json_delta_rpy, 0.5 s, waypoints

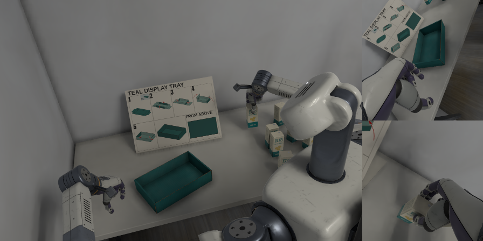R 672 -435 137, 0 0 -100, 83 -56 0, 33, tips 15 22 124, 24 70 125, 6 70 125, -10 40 63, -21 39 56. L 558 331 172, 0 0 -100, -47 88 0, 30, tips 15 -15 125, 15 -78 125, 6 -44 74, -10 -40 66, -22 -39 60. Base. Camera -223 536 987, 70 -45 -56, -60 -80 -11

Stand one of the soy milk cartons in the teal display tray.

{"right": {"position": {"x": 0.2, "y": 1.9, "z": 28.4}, "rotation": {"roll": 0.0, "pitch": 0.2, "yaw": 0.5}, "grip": 0.19, "thumb": {"thumb_x": 1.8, "thumb_y": 19.8, "thumb_z": -5.2}, "index": {"index_x": -1.3, "index_y": -12.0, "index_z": -2.7}, "middle": {"middle_x": -0.3, "middle_y": -10.1, "middle_z": -3.5}, "ring": {"ring_x": 0.1, "ring_y": 1.1, "ring_z": -5.4}, "little": {"little_x": 0.1, "little_y": 0.8, "little_z": -3.1}}, "left": {"position": {"x": -0.4, "y": 0.4, "z": 0.1}, "thumb": {"thumb_x": -0.5, "thumb_y": -0.1, "thumb_z": -0.1}, "index": {"index_x": 0.1, "index_y": -0.1, "index_z": 0.0}, "middle": {"middle_x": 0.0, "middle_y": -0.1, "middle_z": -0.4}, "ring": {"ring_x": 0.0, "ring_y": 0.0, "ring_z": 0.1}, "little": {"little_x": 0.3, "little_y": 0.0, "little_z": 0.1}}}
